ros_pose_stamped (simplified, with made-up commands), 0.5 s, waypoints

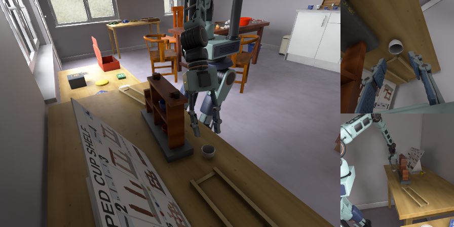R 479 551 99, 18 47 -87, -94 35 0, 54. Base. Camera 812 893 459, -43 -73 -54, -84 54 -5
pose: {position: {x: 0.4793, y: 0.5506, z: 0.0989}, orientation: {x: -0.550, y: 0.794, z: 0.147, w: 0.213}}
gripper: {position: 0.0545}
base: {forward: 0.0000, left: 0.0000, turn_left: 0.000}

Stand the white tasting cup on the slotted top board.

pose: {position: {x: 0.4858, y: 0.5700, z: 0.0344}, orientation: {x: -0.550, y: 0.794, z: 0.147, w: 0.214}}
gripper: {position: 0.0585}
base: {forward: 0.0000, left: 0.0001, turn_left: 0.000}
